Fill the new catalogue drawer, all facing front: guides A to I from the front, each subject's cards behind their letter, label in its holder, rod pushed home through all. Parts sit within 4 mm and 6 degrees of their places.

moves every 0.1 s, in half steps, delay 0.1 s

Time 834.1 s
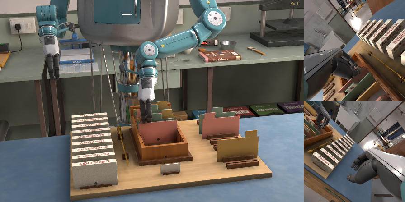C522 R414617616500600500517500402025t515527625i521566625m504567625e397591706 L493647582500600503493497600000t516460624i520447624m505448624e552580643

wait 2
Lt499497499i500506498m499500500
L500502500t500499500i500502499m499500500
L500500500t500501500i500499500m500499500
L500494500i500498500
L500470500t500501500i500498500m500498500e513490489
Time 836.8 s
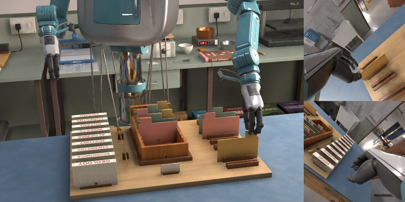C522 R414617616500600500517500402025t515527625i521566625m504567625e397592706 L574646557500600500483500599022t515472624i521435625m504435625e581559641

hold
hold
hold
Lt501494500i500504500m500504500
L500500500t500494500
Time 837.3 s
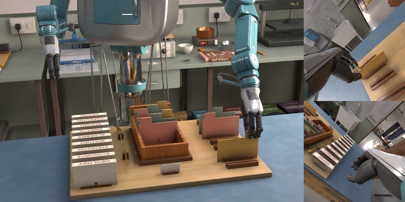C522 R414616616500600500517500402025t515527625i521566625m504567625e397592706 L574650557500600500483500599022t515472624i521435625m504435625e578561641

Lt500494500
Lt501493499i500504500m500504500
Lt501492499m500505500
Lt501492499i500504500
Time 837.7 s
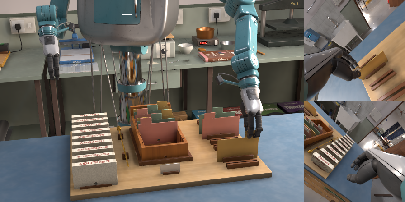C522 R414617616500600500517500402025t515527625i521566625m504567625e397592706 L574650557500600500483500599010t515465624i521439625m504439625e578561641

Li500505499m500506498
Li500506499m500505498
Lt500496499i499506498m500507497
Lt500494498i499507498m501507497
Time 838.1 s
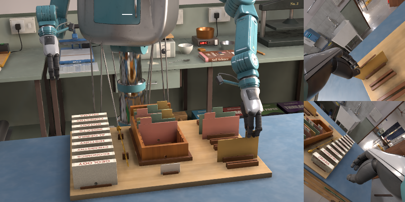C522 R414617616500600500517500402025t515527625i521566625m504567625e397592706 L574650557500600500483500599000t516459624i522443625m504444625e578561641

Lt500493497i499507497m501507497
Lt500492497i499508497m501507496
L500494500t500489496m500507496
L500468500t500486495m500507496
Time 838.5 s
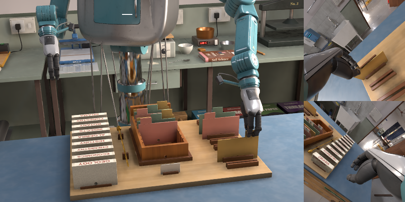C522 R414617616500600500517500402025t515527625i521566625m504567625e397592706 L574650557500600500483500599000t516460624i521447624m505447624e578561641

L498438499
L490412497
L475398497e541438505
L461396499
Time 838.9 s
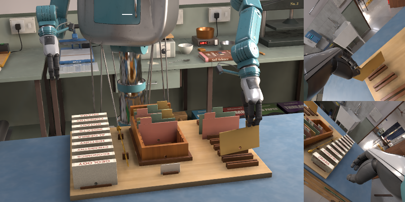C522 R414617616500600500517500402025t515527625i521566625m504567625e397592706 L573638557501600500483500599000t515460624i520446624m504448623e585555643

L448406504502500501500
L425434517502500504500
L408464531
L396488540502500504500
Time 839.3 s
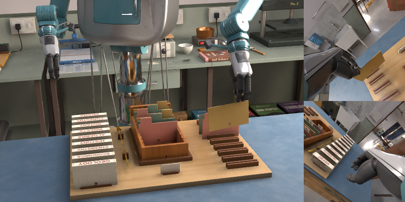C522 R414617616500600500517500402025t515527625i521566625m504567625e397591706 L562619558500600500483500598000t515460624i520446624m504448623e590545643

L395498542502500504500
L396500543502500504500
L395500545502500504500
L395500545501500506500e465540487
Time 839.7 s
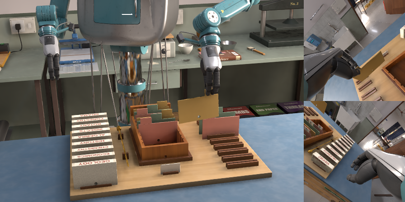C522 R414617616500600500517500402025t515527625i521566625m504567625e397591706 L540617567497600501483499598000t515460624i520446624m504448623e587551642

L396506543e459542485
L411528537500502503500
L430552528
L460560518502500501500
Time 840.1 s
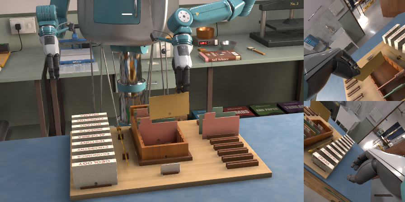C522 R414616616500600500517500402025t515527625i521566625m504567625e397591706 L519620576495600501483498599000t515460624i520446624m504448623e578560640

L487552508
L499532502
hold
hold
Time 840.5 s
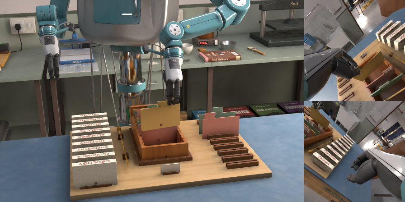C522 R414617616500600500517500402025t515527625i521566625m504567625e397591706 L514630578494600502483497598000t516460624i520446624m504448623e573567641

hold
L500508503498512503500
L499518504496522505500
L499518504498518503500
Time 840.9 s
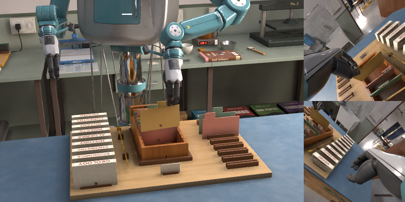C522 R414617616500600500517500402025t515527625i521566625m504567625e397591706 L513631578493600501486498599000t516460624i520446624m504448623e574566642

L500512500
L500508500
L500506500
L500504500
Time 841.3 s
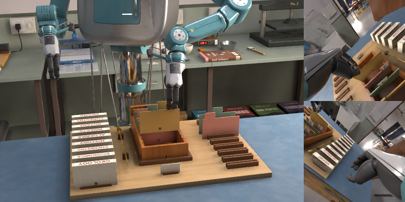C522 R414617616500600500517500402025t515527625i521566625m504567625e397591706 L513634579492600501494499600000t516460624i520446624m504448623e575566643

hold
hold
hold
L500502500
L500504500
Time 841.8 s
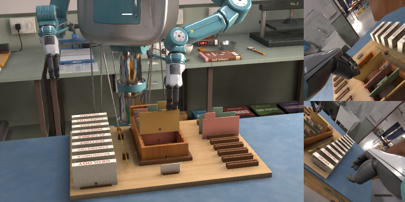C522 R414617616500600500517500402025t515527625i521566625m504567625e397591706 L513634579492600501494499600000t516460624i520446624m504448623e575567643

L500508500
L500510500
L500508500
L500504500
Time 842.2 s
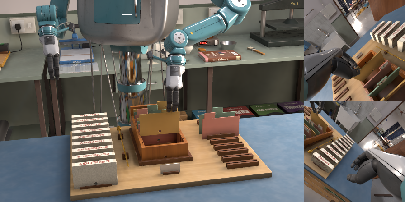C522 R414617616500600500517500402025t515527625i521566625m504567625e397591706 L513636579492600501494499600000t516460624i520446624m504448623e574567643

L500502500
hold
hold
L500518500
L500538500
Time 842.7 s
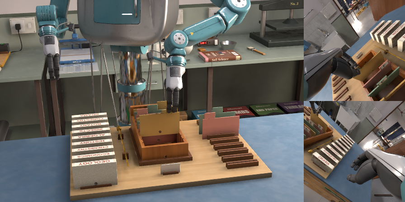C522 R414617616500600500517500402025t515527625i521566625m504567625e397591706 L513637579492600501494499600000t516460624i520446624m504448623e574567643

L499546502
L500542500
L502534501
L500522500
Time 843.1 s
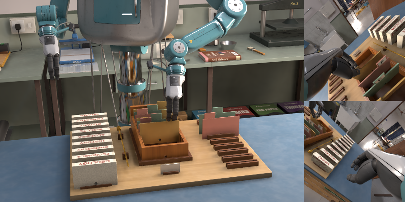C522 R414617616500600500517500402025t515527625i521566625m504567625e397591706 L513645579492600501494498600000t516460624i520446624m504448623e571571644

L500510500
hold
Lt499494498m500500501
Lt500491497
Lt500492498i500505498
Lt500497499i500502499m500501499
Lt500501500i500499500m500501499
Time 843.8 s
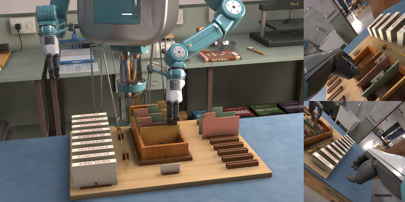C522 R414617616500600500517500402025t515527625i521566625m504567625e397591706 L513648579492600501494499600000t515460624i520446625m504447625e570572645

L500500500i500499500m500500499
L500494500t500502500i500498500m500498499
L502468501t500502500i500498500m500497500e516482492
L509444504t500507500i500494500m500494500
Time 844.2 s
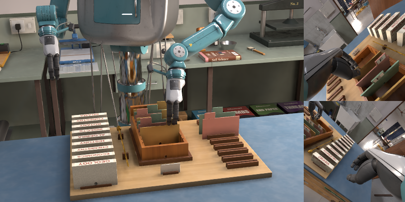C522 R414617616500600500517500402025t515527625i521566625m504567625e397591706 L513647579492600501494498600003t515462624i520444625m504446623e570572645

L538446523501496498500t500509500i500492501m500491501
L568466545501494496500m500492501
L586484558501494496500
L593494563501494496500i501498500m500497501
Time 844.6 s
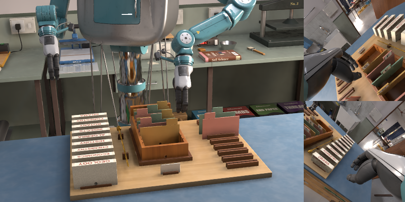C522 R414617616500600500517500402025t515527625i521566625m504567625e397591706 L523637585494600501491499600019t515471624i520436625m504437624e580564646

L593498563501492496500
L593500563499492494500
L593500563499494494500
L588506560501494496500
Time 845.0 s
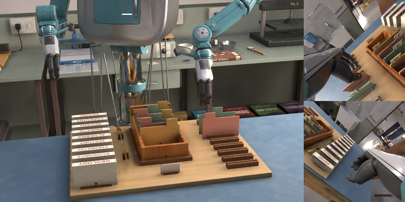C522 R414617616500600500517500402025t515527625i521566625m504567625e397591706 L543637599497600500486500599022t515472624i521435625m504435625e593551654

L565532543501494496500
L540560527e497518510
L518562513
L505548504
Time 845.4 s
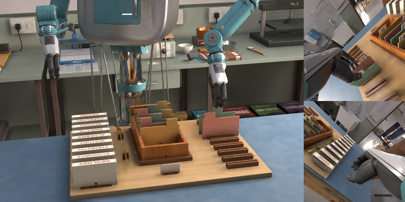C522 R414617616500600500517500402025t515527625i521566625m504567625e397591706 L555645607500600500483500599022t515472624i521435625m504435625e597544657

L500526500
hold
L500500500
hold
Lt500495500i500504500m500504500
Li501504500
